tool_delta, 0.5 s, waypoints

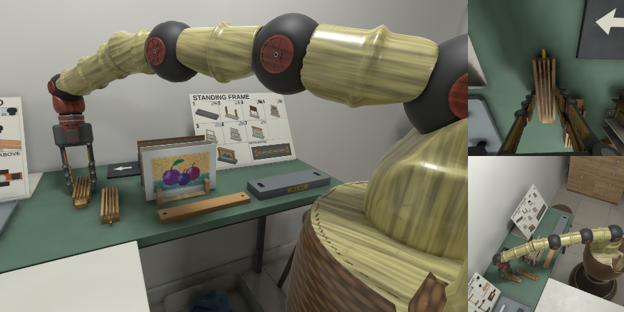R -439 354 677, 9 98 -19, 90 0 43, 39. Base. Camera 1163, 1 35 94, 100 -3 0

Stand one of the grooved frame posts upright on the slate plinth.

R474520406494501507489 B500500500
